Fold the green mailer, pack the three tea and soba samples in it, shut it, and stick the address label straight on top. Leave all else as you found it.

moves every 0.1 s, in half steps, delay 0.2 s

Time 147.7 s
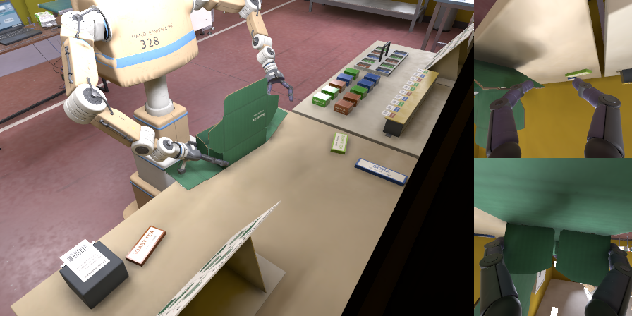C540 R475701497565553555432506573126t500418641i500592635e389621457 L550688576530557423593499536065t500541646i500459646e513613671

L454468460501498508500
L461448466501496514500
L463442467502496518500
L463450467502496518500
L476470480501498512500
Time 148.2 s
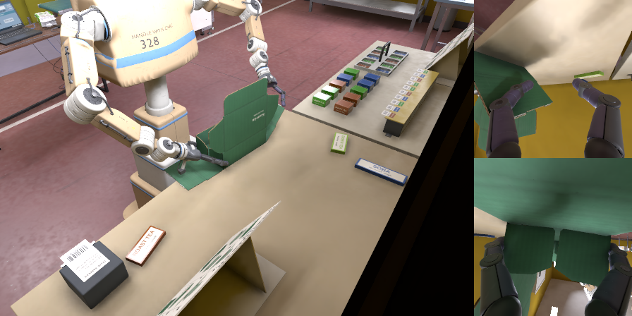C540 R475701497564553555432506573126t500418641i500591635e390621457 L539685566528559424592505538065t500541646i500459646e515615668

L489486493
hold
hold
R498498500500500500500 L498498500
hold
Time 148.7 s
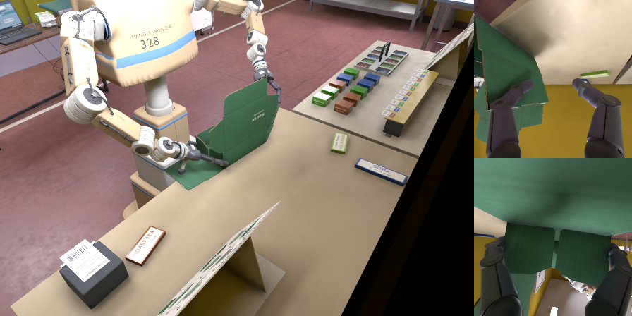C540 R475701497564553555432506573126t500418641i500592635e390621457 L535680562525561425591512539065t500541646i500459646e516613667

hold
hold
R498498500500500500500 Li500501500
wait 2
Rt500517506i500477510
Rt500516506i500478510
Rt500507503i500490505 L496496498
Rt500499500i500501500 L494494497500500502500
Rt500498499i500502499 L493494495i500499500
L491494495
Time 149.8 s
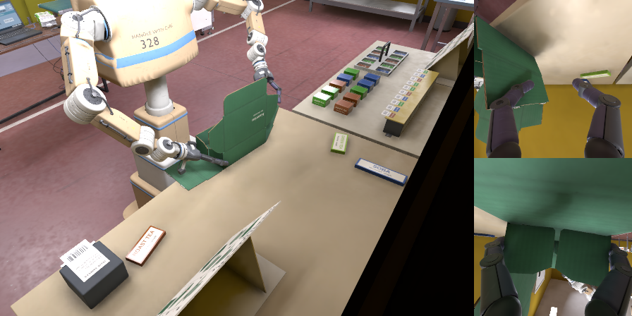C540 R475701497565553555432507573126t500417640i500592634e389621457 L535680562524561425591512539064t500541646i500460647e516613667

L487490491498500504500
Rt500503501 L480486484499498506500
Rt500504502 L476484480501498508500
Rt500505502 L474482478501498508500
Rt500506503 L478486484501498506500
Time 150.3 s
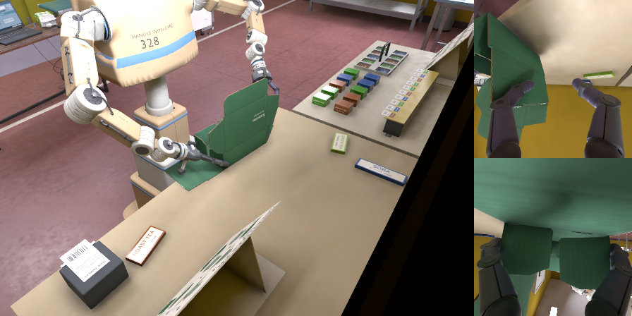C540 R475701497564553555432507573126t500413638i500595633e390621457 L532678559522562425590516540064t500541646i500460647e517614665

L489492493500500504500
Rt500507504i500498501 L496496498i500498501
Rt500499500i500495503
Rt500502501i500491505
Li500499500
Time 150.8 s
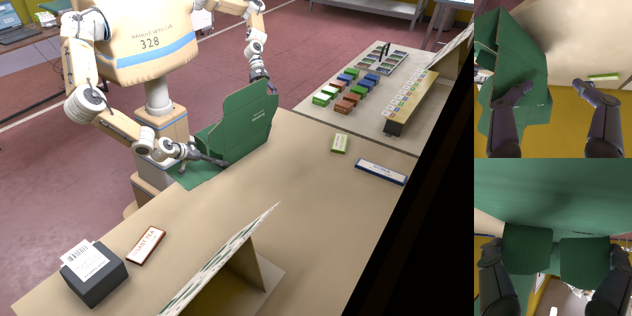C540 R475701497564553555432507573126t500413638i500595633e389621457 L529676557520563425589519540065t500541646i500459647e517614663

Rt500502501i500496503
Rt500505503i500496503 L496496498
Rt500509505i500490506 L487494489500498502500i500499499
Rt500513506i500483509 L476492480501496506500
Ri500482510 L474492476501496506500
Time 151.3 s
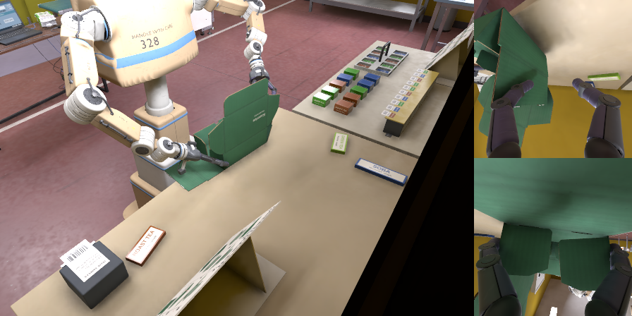C540 R475701497564553555432507573126t500412637i500595633e389621457 L528676556520563425589520541065t500541646i500459647e518614663

Rt500512506i500482509 L476494478501498506500
Ri500484508 L485494485
Rt500511505i500486507 Li500499500
hold
hold
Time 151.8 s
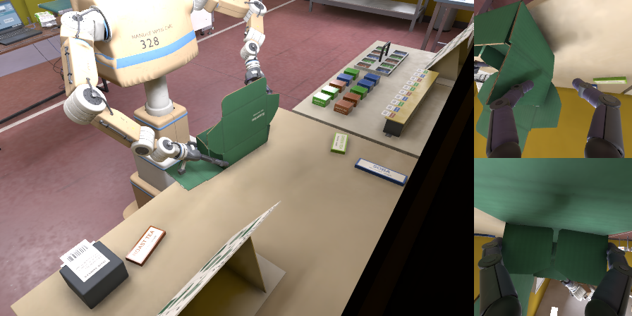C540 R475701497565553555432507573126t500415639i500590636e389621457 L524675551519564426587524542065t500541646i500460646e519616659

Rt500509504i500489506 L491500485
Rt500507504i500491505 L483502469
Rt500506503i500493504 L478500464506496501500
Ri500494503 L477498466512494503500
Rt500506503i500495503 L475502468514492503500
Rt500505503i500495503 L475506468516492502500i500497500
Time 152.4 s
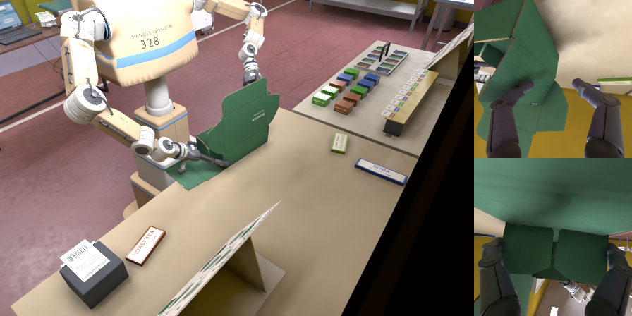C540 R475701497565553555432507573126t500415639i500590636e389621457 L521676545519566428587523544064t500541646i500460646e521619650

Ri500495503 L475512468518490502500
L477518470518490502500i500495501
Ri500496503 L482524476518490504500i500493501e504498415
Ri500496502 L486528479520490504500
L492530485520490502500i500494501
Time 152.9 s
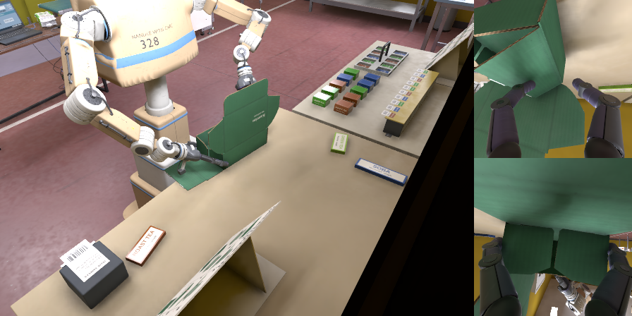C540 R475701497565553554432507573126t500415639i500591635e389621457 L516679538522575438583519553062t500541646i500463646e523620634

Rt500507504i500494504 L495532488518492502500
L498522496512494503500
L498508500
R498496504 Li500499500
Li500501500
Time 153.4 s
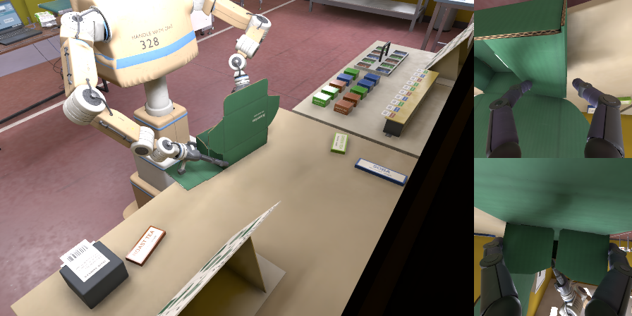C540 R475701497565553554433507574126t500416640i500592635e389621457 L514686534523585452578514561068t500541646i500456647e522621617

Rt500504502i500495503 L500500502502500498500t500495500i500503500
Rt500501501i500498501 L500506502503500492500i500504500
Rt500499499i500501499 L502514504505500485500t500495500i500505500
L502518504506500483500t500495500i500505500
L502518504508500481500t500495500
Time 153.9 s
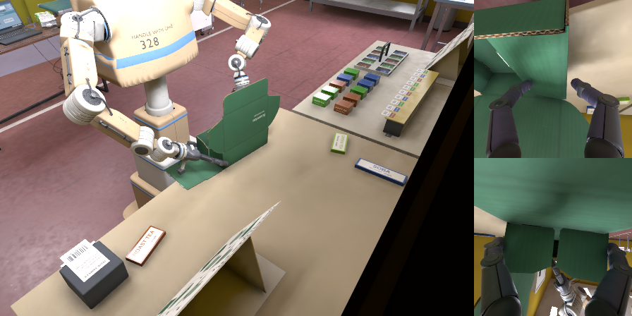C540 R475701497565553554433507573126t500415640i500593635e389621457 L514688534526584453578510561063t500537646i500457647e521621615

Ri500499501 L502518504508500481500t500495500i500505500
Rt500502501 L502518504508502481500t500495500i500505500
Ri500498502 L504516502506510481500t500495500i500505500
Rt500502502i500497503 L504514498506518479500t500495500i500499500
Rt500500501i500498501 L506514497506522477500t500495500i500498500
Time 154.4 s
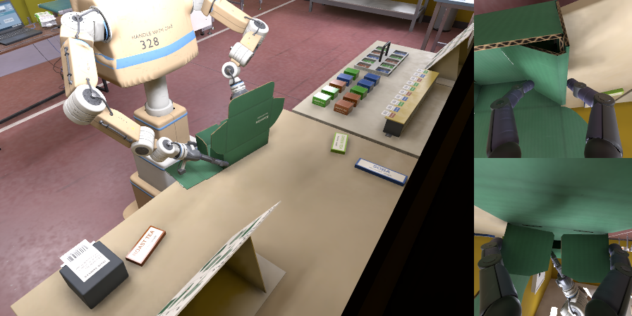C540 R475701497565553555432507573126t500413638i500596633e389621457 L515693534539582458580493560051t500529646i500461647e518624610

Rt500503501i500494503 L506514495506526475500t500499500i500501500
Rt500506502i500491505 L508512495506526475500t500494498i500513498
Rt500505502i500494504 L506512495506526475500t500494498i500515498
Rt500503502i500497503 L506508497506522479500t500492498i500514498
Rt500504502i500496503 L506506499506518483500t500490498i500511499
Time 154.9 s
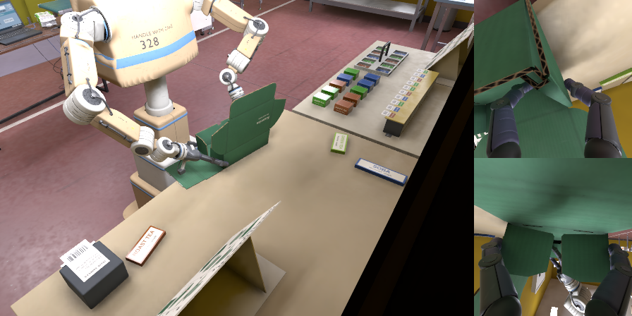C540 R475701497565553555432507573126t500414638i500594633e389621457 L517697533546576453587472541044t500525646i500465646e519621609

Rt500506503i500493504 L506504499505516485500t500488497i500510498
Rt500508504i500491505 L506504499505516485500t500487496i500511498
Rt500509505i500489506 L504502500503512490500t500487497i500511498
Ri500490506 L500502500503508494500t500487497i500512498
Rt500508504i500491505 L498500500t500487496i500512497
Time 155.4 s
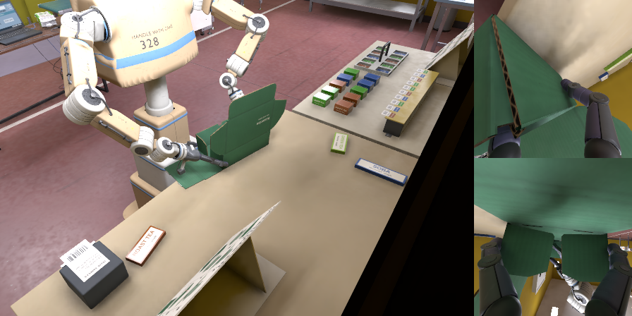C540 R475701497565553554433507574126t500414638i500594634e389621457 L520698533550571450587457525027t500519644i500476645e520616606

Rt500506503i500493504 L498500500500502500500t500486495i500513497
Rt500505502i500495503 L498500500500502500500t500485494i500513496
Rt500504502i500496503 L498500500500504498500t500484494i500515495
Lt500484494i500517495
Rt500506503i500494504 L496502500502502498500t500484494i500518494
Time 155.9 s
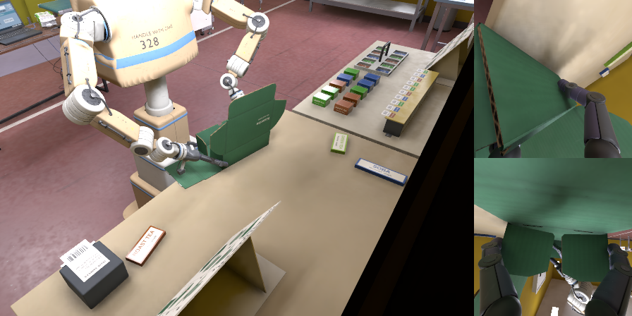C540 R475701497565553554433507574126t500414639i500594634e389621457 L520698533550570449586455523019t500515644i500479645e520616606

Rt500508504i500490506 L496502500502502498500t500483493i500519493
Rt500509505i500487507 Lt500482492i500517493
Rt500509505i500486508 L496500500500502500500t500481492i500516494
Ri500487507 Lt500481491i500518493
Rt500507503i500490506 Lt500480490i500519492
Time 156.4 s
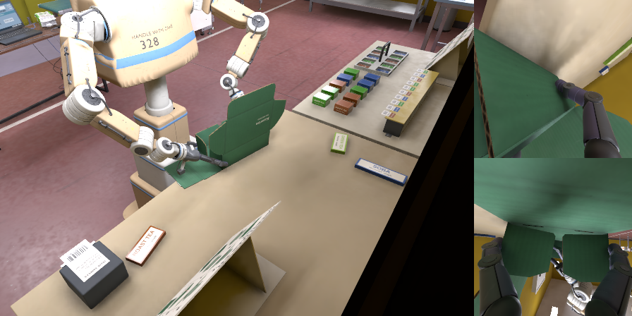C540 R475701497565553554433507574126t500415639i500594634e389621457 L521699533551569449585452521009t500511644i500485643e520615605

Rt500504502i500493504
Rt500501500i500497502 L494502501t500484492i500517493
L494508501t500487494i500513495
Rt500501501 L494516501t500488495i500510497
Rt500504502i500493504 L494522501t500490496i500507498
Rt500506504i500491506 L496528500502502502500t500490496i500503500
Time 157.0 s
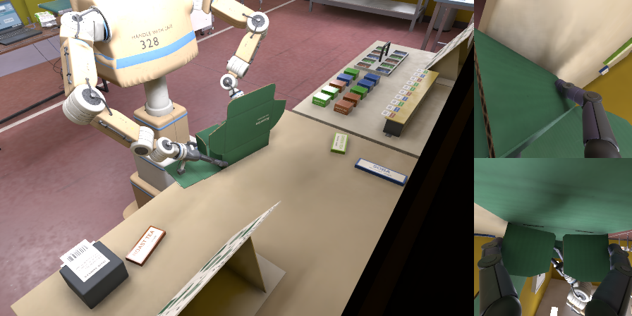C540 R475701497565553555432507573126t500415639i500595633e389621457 L521699533551568448585452521009t500511645i500486643e520615605

Rt500506503i500492505 L496528500t500490496i500506498
Rt500504502i500493504 L496526502t500491497i500505499
Rt500503502i500495503 L496526502
Rt500502501i500497502 Li500503500
Rt500502501i500498502
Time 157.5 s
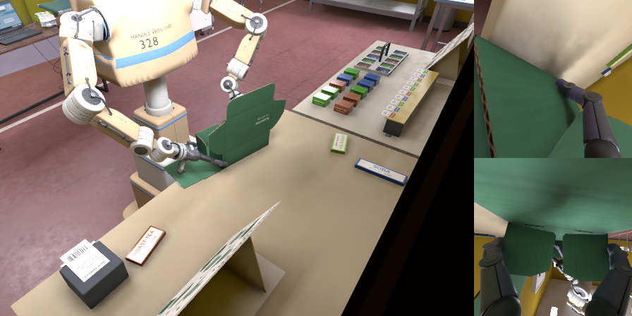C540 R474701497565553555432507573126t500415639i500594634e389621457 L521702533550570449586453520009t500513646i500487643e519616604

Rt500501501i500499501 Lt500490496
Ri500499501
Rt500502501i500495503
hold
Rt500502501i500496502
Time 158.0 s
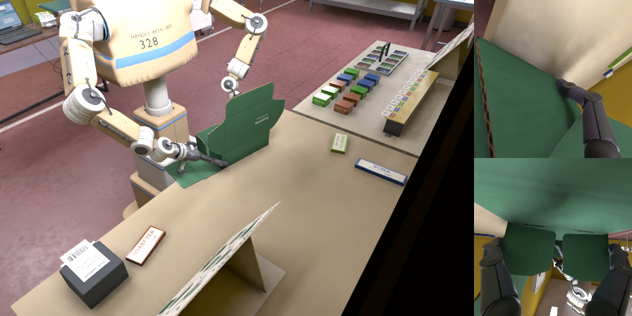C540 R475701497565553555432507573126t500415639i500595633e389622457 L521702533549571450587454519010t500513646i500487643e519616605

Rt500500501i500499501 L498516502e492498483
R500498502502500502500t500499499i500502499 L498512502
R498496502t500497498i500504498 L498508502
R494496501t500495496i500506497 L496504502
R474490480500504502500t500485488i500505497
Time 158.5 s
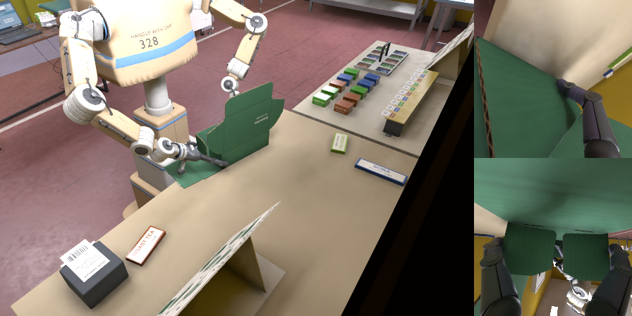C540 R475701497564553556432506573126t500414639i500597632e390621457 L521702533549571450587454519010t500513646i500486644e519616604

R448484457500510504500i500503498
R433476452498520504500i500501499 Lt500492497
R428468463495534507500 L496506500
R427460477491548509500t500499499
R426454485489560507500t500499499
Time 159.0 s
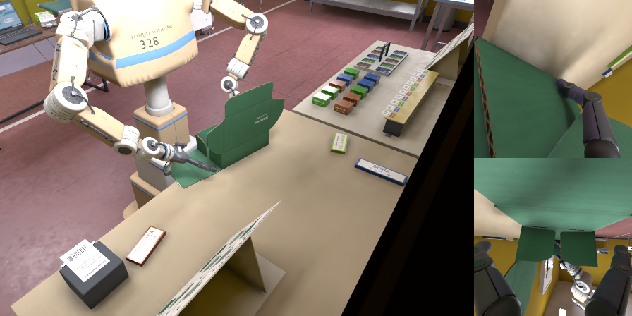C540 R464697488568555547441505580126t500400627i500602629e379617453 L521702533550571450586453520010t500513646i500486644e519616604

R427452489488564503500
R427454491490564501500e425496513
R449470495494544501500e459502510
R480488498498520500500
hold
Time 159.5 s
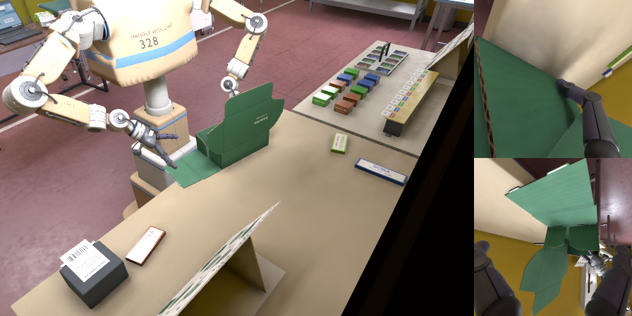C540 R445686483579562502489511599126t500399626i500602629e353611453 L521702533550570449586453520010t500513646i500486644e519616604

R502498504500500500500
R500498504
hold
hold
hold
hold
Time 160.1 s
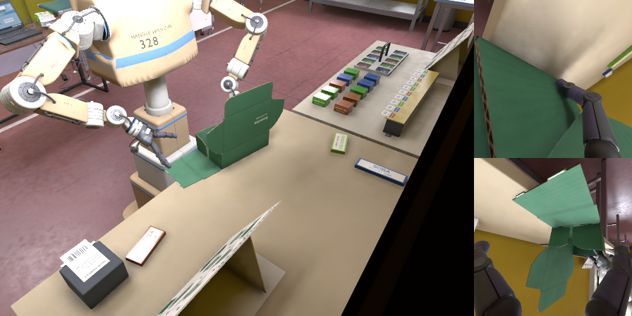C540 R444686482579562498494511599126t500399626i500602629e351612453 L521702533550571449586453520010t500513646i500486644e519616604

R502498504
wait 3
Rt500500501i500499500
Rt500505506i500494505
Rt500515512i500485511
Rt500522516i500477515
Rt500521513i500477513
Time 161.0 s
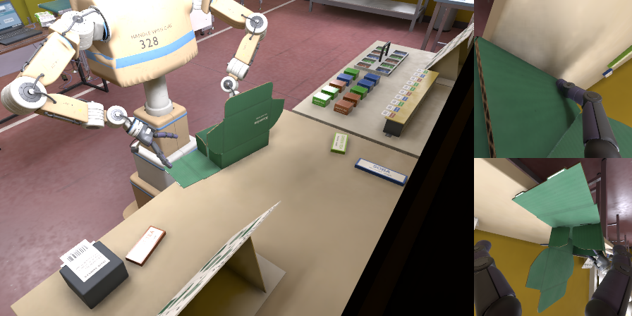C540 R444686482579562498494511599126t500404632i500597633e351612453 L521702533550571449586453520010t500513646i500486644e519616604

Rt500513508
hold
hold
hold
R494504499496504496500t500510500i500489500 L494506505498498498500t500490496i500507498
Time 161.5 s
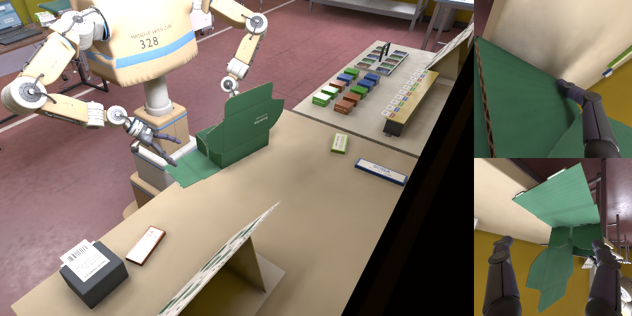C540 R444686482579562498494511599126t500425646i500574646e351612453 L521702533550571449586453520010t500513646i500486644e519616604

R487510493491506493500t500512500i500487500 L491506509498494498500t500486494i500512495
R483512490489508493500t500511500i500488500 L489506511498492498500i500513494
R483510490487510493500t500508500i500488500 L487504511498490496500t500484493i500516493
R483510492487510491500t500506500i500488500 L489504511498490496500i500515494
R481512490487510491500t500505500i500488500 L489506511498490498500i500516494
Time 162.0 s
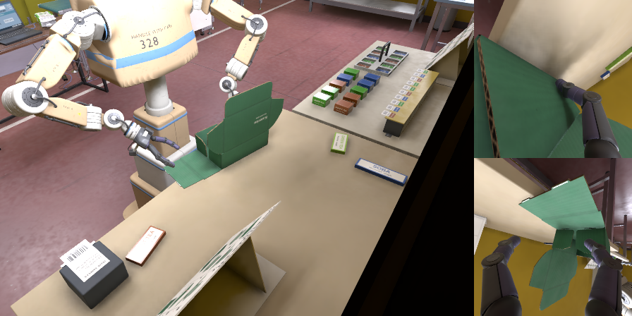C540 R441689480581558490499518598103t500439646i500559647e350617455 L520702534552571452585454524009t500511646i500486644e518618605

R483514490489510491500t500506499i500488500 L489506513500490498500
R483512490489510491500t500507499i500495500 L489506513500490496500
R483512490487510493500t500508500i500495500 L489506513498490496500
R483512490487510493500t500508500i500495500 L491506511498490496500
R485512489489510493500t500509500 L489506513500490496500
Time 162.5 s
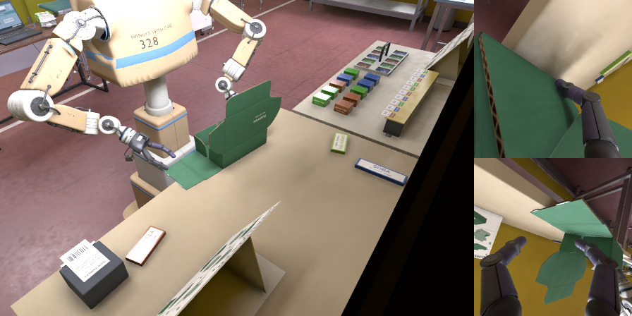C540 R437692476584551479508527596080t500448646i500545647e349623459 L518702535555570456583454530008t500511646i500486644e517623606

R485512489489510493500t500499500i500496500 L489506513500490496500
R485512491487510493500t500503500i500488499 L489506513500490496500
R485510491487508493500t500500501i500499500 L491506511498490496500
R489504495493506495500t500508499i500493499 L493504509
Rt500503500i500506501 L495504509500498498500
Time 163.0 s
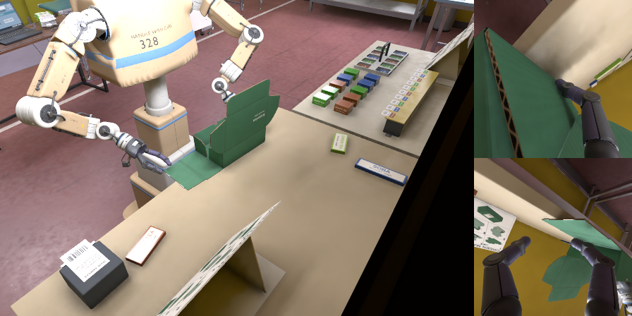C540 R432696472584542466519537591062t500456646i500535646e350632465 L516702538560570461580453538008t500511646i500487644e513630608

L497504506
R500498504
R497500508i500502500
R481504530498510500500e487530529
R465510552498518500500e474554561
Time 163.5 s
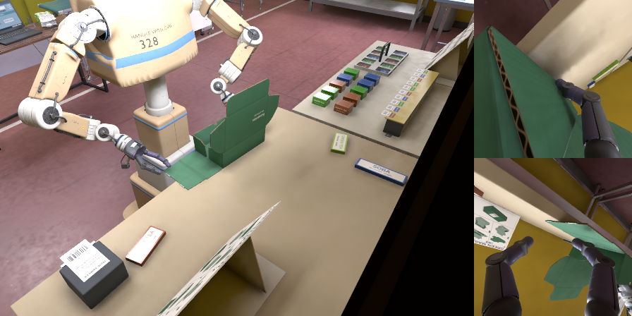C540 R432696472584541465520537591064t500459646i500540647e350633465 L516702538560570461579453539008t500511646i500487644e513631608

R465526550500518500500e473558571
R479538530500512500500e479544558
R498528504500504500500e487518529
R515510485500496500500e492494499
R522498474500492500500
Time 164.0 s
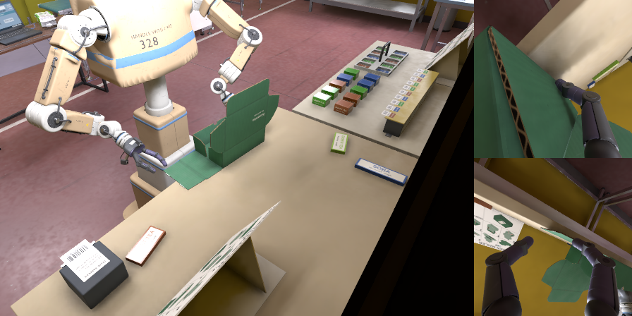C540 R426703481580541455530537588064t500459646i500540647e344644478 L516702538560570461579453539008t500511646i500487644e513631608

R523496472500492500500
R523496472500492500500
R525496469500492500500
R523496470500492502500
R522500474500492502500 Li500513494
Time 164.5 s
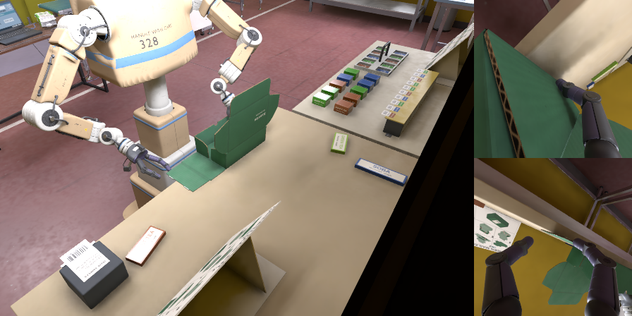C540 R432703473583540461524537590067t500459646i500543647e345640473 L516702538561570463579453540008t500513646i500488644e512632609

R509514487i500496500
R498524500
R495518507
Ri500499500
Ri500501500
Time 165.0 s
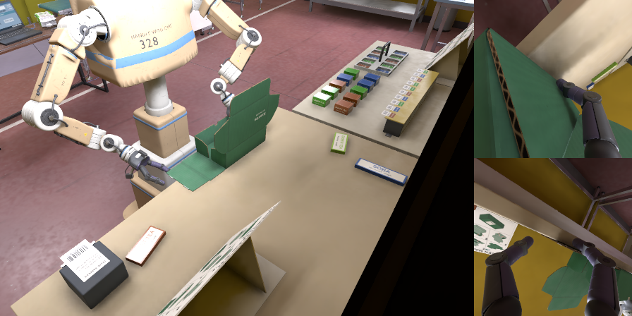C540 R434707469584541464520537591064t500459646i500540647e346639472 L516702538561570463579453540008t500512646i500488643e512632609

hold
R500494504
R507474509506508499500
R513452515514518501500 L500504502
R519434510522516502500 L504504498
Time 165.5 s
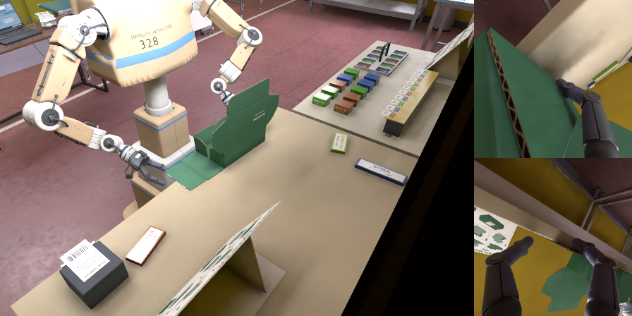C540 R434707470584541464521537591065t500459646i500541647e346639472 L516702538560570462579453539008t500512646i500488643e513631609

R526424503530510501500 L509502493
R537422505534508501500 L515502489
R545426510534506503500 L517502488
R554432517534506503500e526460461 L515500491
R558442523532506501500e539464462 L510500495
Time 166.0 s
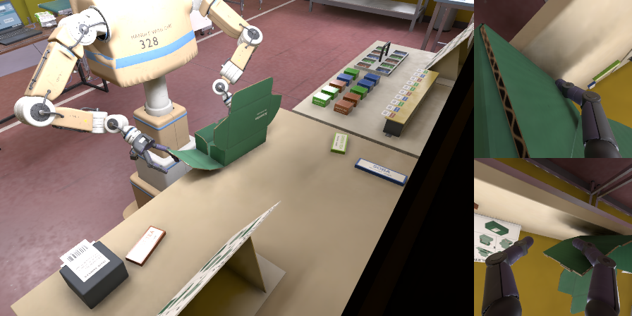C540 R442688472578553467532511594065t500459646i500541647e346630464 L519703536560570462579453539008t500511646i500486644e513629607

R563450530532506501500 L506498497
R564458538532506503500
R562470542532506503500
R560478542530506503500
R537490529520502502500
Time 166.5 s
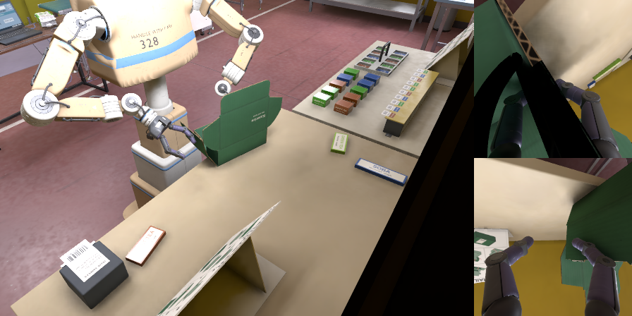C540 R457677478576561478537487592065t500459646i500540647e355625458 L521703535560570461579453539007t500510646i500487643e514628606

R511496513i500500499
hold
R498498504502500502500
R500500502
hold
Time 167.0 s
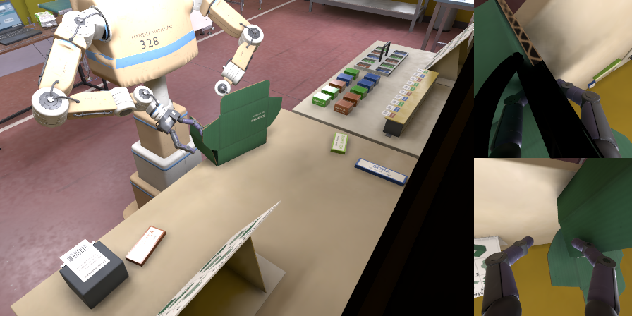C540 R464675483575564484539477589064t500459646i500539646e366622455 L520703535560570461579453539007t500510646i500487643e514628606

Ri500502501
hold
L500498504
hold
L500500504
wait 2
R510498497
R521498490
